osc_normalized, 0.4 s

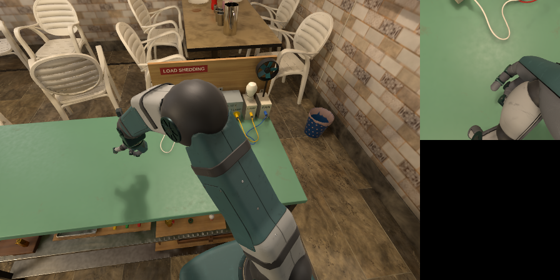R 571 338 140, 21 74 -64, 23 -67 -70, 43, tips 15 7 118, 15 86 119, 6 44 75. Base. Head -15 49. Camera 16 153 769, 64 -17 -75, -26 -97 0

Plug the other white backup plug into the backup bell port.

[-0.015, 0.224, -0.070, 0.001, -0.001, 0.088, 0.11, 0.000, 0.000, 0.000, 0.000, 0.000, 0.000, 0.000, 0.000, 0.000, 0.000, 0.000, 0.000, 0.000, 0.000]
